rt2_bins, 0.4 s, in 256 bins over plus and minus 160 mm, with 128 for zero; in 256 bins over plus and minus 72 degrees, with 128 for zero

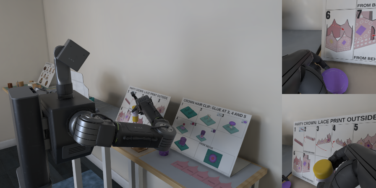R 500 194 198, -23 77 -60, 96 29 0, 30, tips 13 17 104, 18 60 105, 3 60 105, -11 55 102, -23 56 92. L 439 462 21, 35 -47 -81, -80 -60 0, 35, tips 12 -7 104, 13 -71 105, 5 -37 58, -8 -35 52, -18 -34 47. Base. Camera -196 -997 662, 51 82 -26, 85 -53 -2

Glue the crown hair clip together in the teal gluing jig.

0 128 128 128 128 128 128 208 128 128 128 128 128 128 128 128 128 128 128 128 128 128 128 128 111 149 128 128 124 192 128 128 128 128 128 128 128 128 128 128 128 128 128 128 128 128 128 128
